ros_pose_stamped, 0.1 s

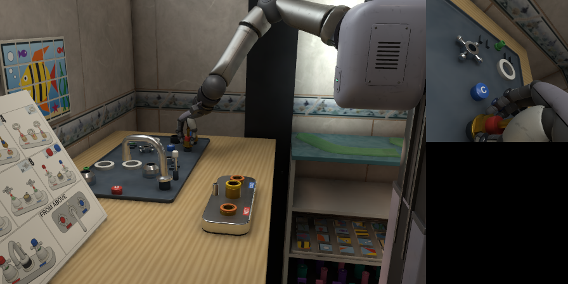R 527 -245 39, 0 0 -100, 87 -50 0, 22, tips 13 22 104, 20 57 105, 5 57 106, -8 34 49. Base. Camera 238 909 396, 17 -94 -29, -98 -18 1
pose: {position: {x: 0.5270, y: -0.2451, z: 0.0394}, orientation: {x: -0.866, y: -0.500, z: 0.001, w: 0.002}}
gripper: {position: 0.0218}
thumb: {thumb_x: 0.0130, thumb_y: 0.0222, thumb_z: 0.1045}
index: {index_x: 0.0199, index_y: 0.0567, index_z: 0.1053}
middle: {middle_x: 0.0049, middle_y: 0.0566, middle_z: 0.1056}
ring: {ring_x: -0.0081, ring_y: 0.0338, ring_z: 0.0492}
base: {forward: 0.0000, left: 0.0000, turn_left: 0.000}

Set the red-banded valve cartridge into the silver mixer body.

pose: {position: {x: 0.5271, y: -0.2448, z: 0.0665}, orientation: {x: -0.866, y: -0.500, z: 0.001, w: 0.001}}
gripper: {position: 0.0065}
thumb: {thumb_x: 0.0138, thumb_y: 0.0360, thumb_z: 0.1009}
index: {index_x: 0.0187, index_y: 0.0487, index_z: 0.1033}
middle: {middle_x: 0.0048, middle_y: 0.0490, middle_z: 0.1031}
ring: {ring_x: -0.0081, ring_y: 0.0348, ring_z: 0.0481}
base: {forward: 0.0002, left: 0.0000, turn_left: 0.000}
